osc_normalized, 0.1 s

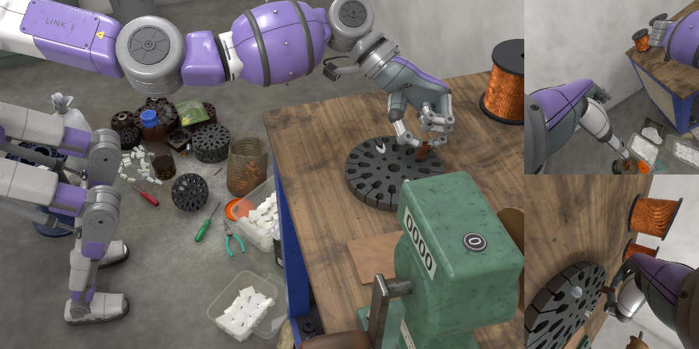R 740 -465 46, -10 -88 -47, 96 3 -26, 2, tips 18 34 107, 19 57 108, 7 44 68, -10 41 61. L 482 -61 202, 0 0 -100, -100 0 0, 96, tips 15 12 123, 21 -106 124, 4 -106 125, -13 -107 122. Camera 442 -985 589, 7 70 -71, 98 -18 -8

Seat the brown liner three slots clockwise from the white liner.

[0.004, 0.002, -0.009, 0.000, 0.000, 0.000, 1.00, 0.000, 0.000, 0.000, 0.000, 0.000, 0.000, 0.000, 0.000, 0.000, 0.000, 0.000, 0.000, 0.000, 0.000, 0.000, 0.000, 0.000, 0.000, -1.00, 0.000, 0.000, 0.000, 0.000, 0.000, 0.000, 0.000, 0.000, 0.000, 0.000, 0.000, 0.000]
